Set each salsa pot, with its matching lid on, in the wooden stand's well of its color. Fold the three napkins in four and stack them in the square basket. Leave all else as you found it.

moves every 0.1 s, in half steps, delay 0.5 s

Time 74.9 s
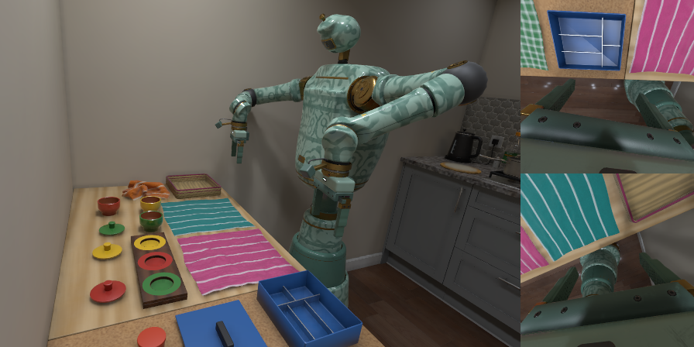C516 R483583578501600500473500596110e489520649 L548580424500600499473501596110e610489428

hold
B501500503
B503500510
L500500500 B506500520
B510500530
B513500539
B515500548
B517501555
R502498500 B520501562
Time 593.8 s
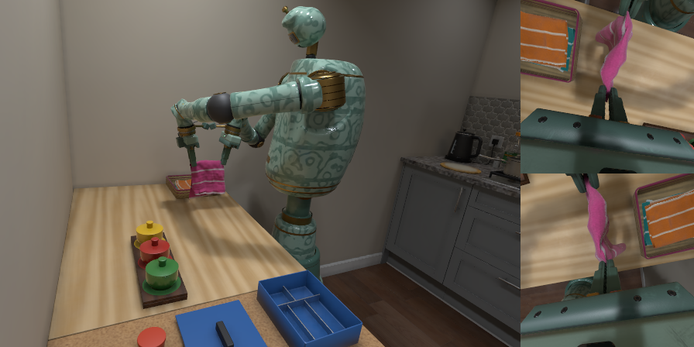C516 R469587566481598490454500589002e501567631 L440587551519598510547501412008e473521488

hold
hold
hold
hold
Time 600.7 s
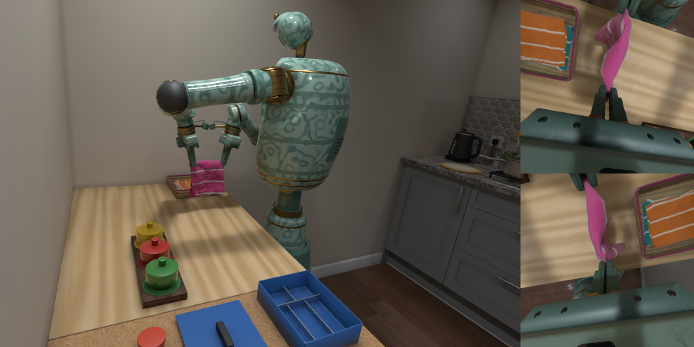C516 R469587566481598490453500588002e519568620 L440587551519598510547500412008e439516476

R495516519 L491516517
R497514518 L492514513
R498510514 L492510509500500502500
R499506508 L495506507
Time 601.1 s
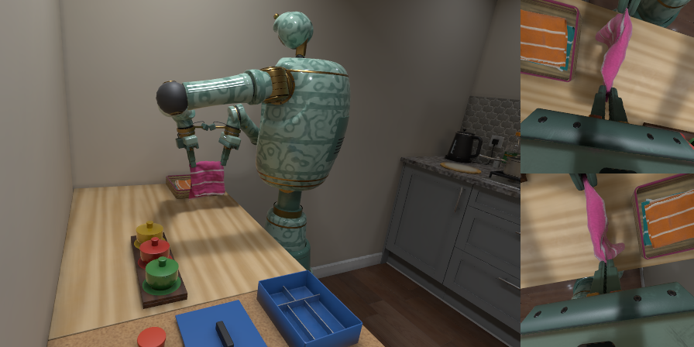C516 R469588567481598490453500588002e519568622 L440588552519598510547500412008e439517477

R499504504 L499504504
hold
hold
hold
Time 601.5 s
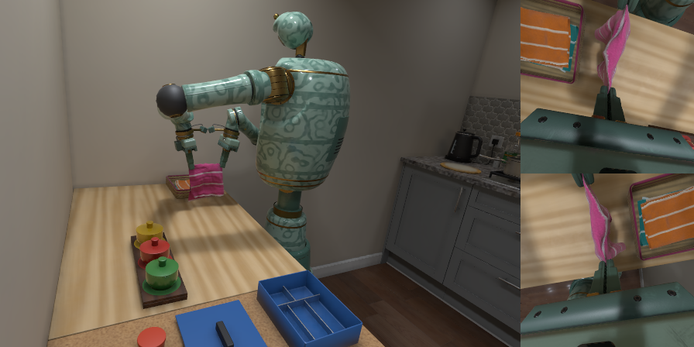C516 R468591571481598490453500588002e520568627 L438591555519598510547500412003e437519481

L500498500
hold
hold
hold
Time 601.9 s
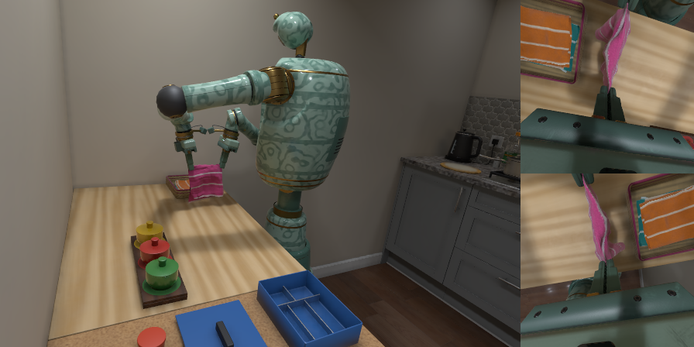C516 R467592572481598490453500588002e520568628 L437592556518598510547500412003e437520482

R499504506 L497504506
R496508513 L494508511
R492514521500498498500 L491514519500498500500
R490516525 L490516525
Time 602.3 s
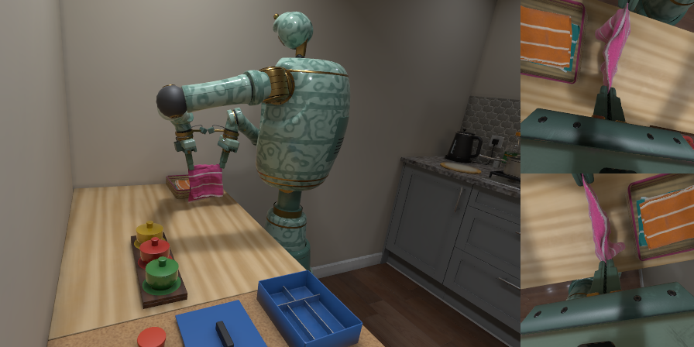C516 R467592572481598490453500588002e520568628 L437592556518598510547500412003e437520482

R488512526 L488512526
R487506528 L487506528
R485504530 L487504530
R485504532 L485504532
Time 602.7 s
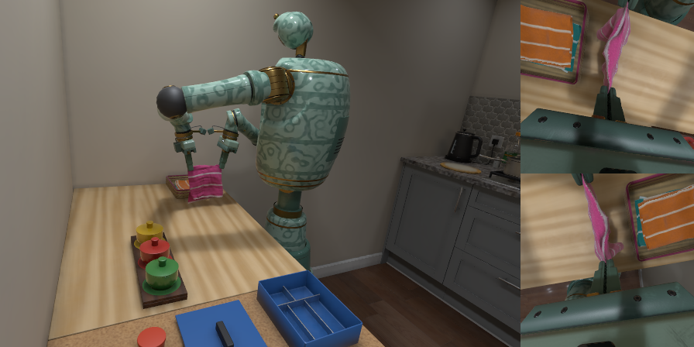C516 R467594574482598490453500588002e521568629 L436594557518598510547500412003e437520483

R487504532 L485504530
R487504530502500502500 L487504530
R487508528504500503500 L487506530502500502500
R487510530 L485510530504500503500
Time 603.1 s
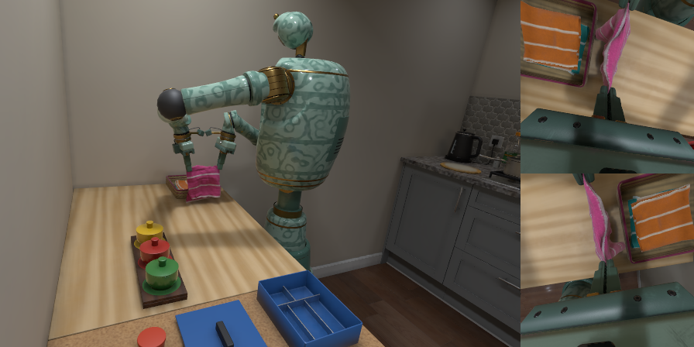C516 R464596580482598490452501588002e521568633 L434596564519598510548500412003e435522489

R485512530504500503500 L485512528506500503500
R485512530506502503500 L485512528
R487510528506502503500 L487512528504498503500
R487510530 L487512530506498503500
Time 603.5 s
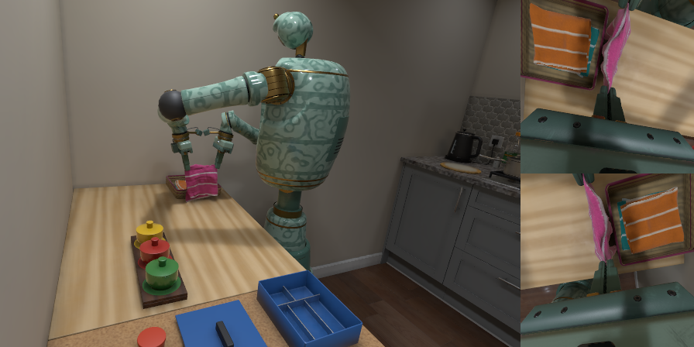C516 R461597587482598491453499588002e522567637 L430597570518598510547500412003e434524496

R487512528504500503500 L487512530506500503500
R487512530506500503500 L485512528504500503500
R487512530 L485510528504498503500
R485510528504500503500 L487510530506498503500
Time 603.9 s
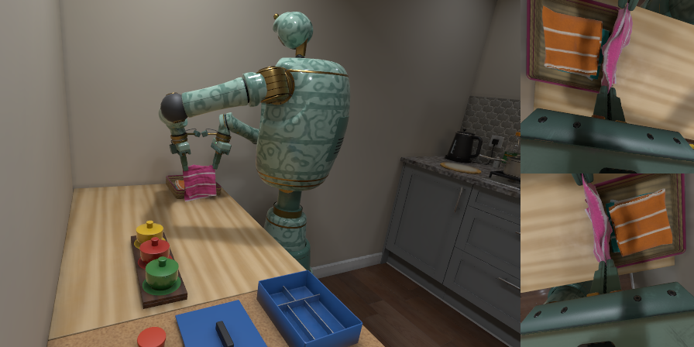C516 R458600592480598493453497588002e522566640 L427600576517598512547503412003e434526502

R485510530506500503500 L487512530505500505500
R487512530506500503500 L485512528505500505500
R487514528506502503500 L487514528506500503500
R487516528508502503500 L487516528508498503500
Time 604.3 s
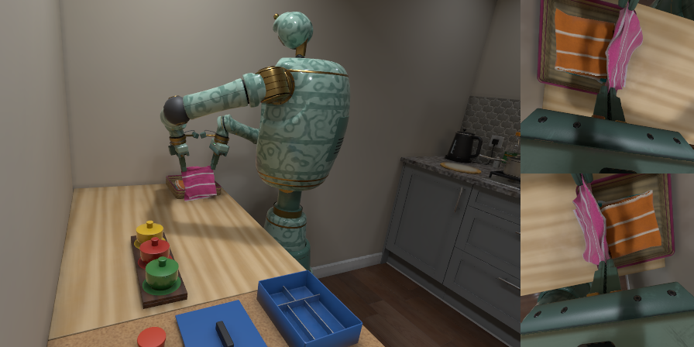C516 R454603600479598497453493588002e523566643 L424603583516598516548506412003e435529508

R488516526507500505500 L487516528509498506500
R488516526507500505500 L488516526509498506500
R487516528509500506500 L488516526507498505500
R487516528509502506500 L485516528507500505500
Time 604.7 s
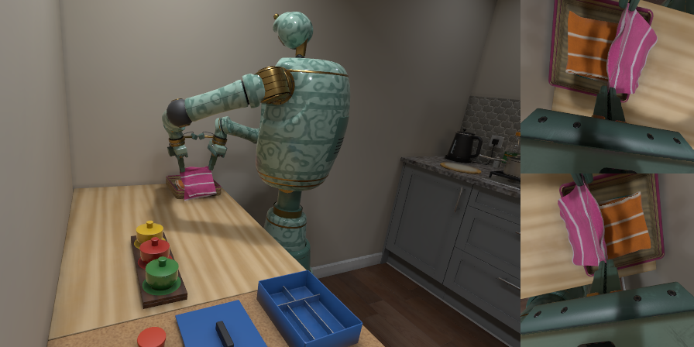C516 R451606606477597500454489588002e523565645 L420606590513597520548511413003e436531513

R487516528508502503500 L487516528507500505500
R488516526508500503500 L487518528509498506500
R488518526507500505500 L488520526510498504500
R490520525507500505500 L490520525508498503500
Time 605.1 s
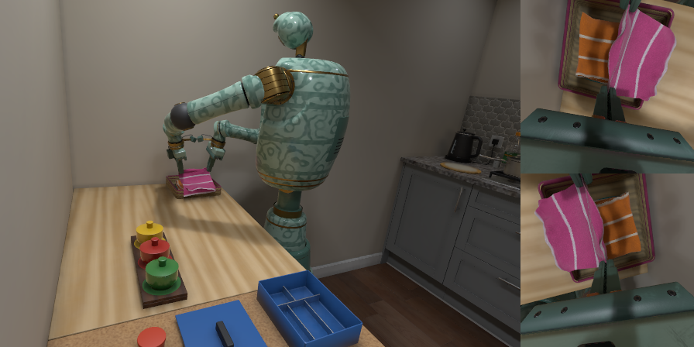C516 R448609612474596506455482588002e523564647 L418609596510596525549517414003e438534518

R490522525507500505500 L488520522507498505500
R490522523508502503500 L489522520507498505500
R491522519508502503500 L491522519508500503500
R494522513 L494522513506500503500
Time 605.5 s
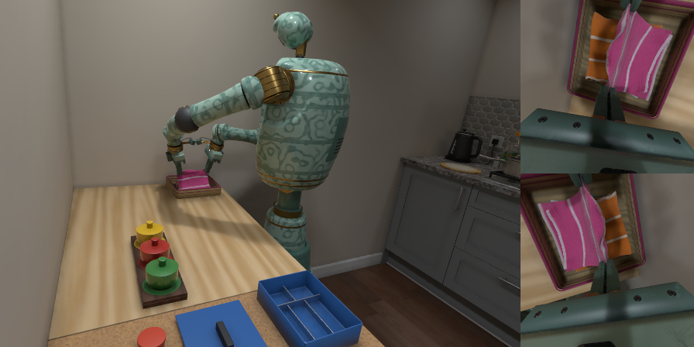C516 R445613617472595511456477587002e523563648 L415613601507595530548523416003e440537523

R497518508502500502500 L496520510
R499510504502500502500 L499512506502500502500
R500504502 L500504502
hold
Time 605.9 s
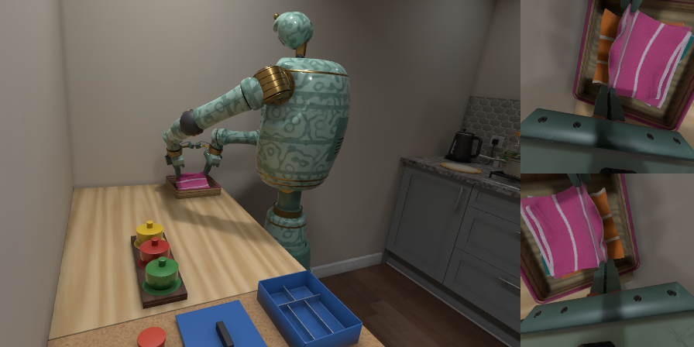C516 R442619623469593517458470586002e523563649 L412618607504593536548530418003e443540528

hold
L500500500
hold
hold
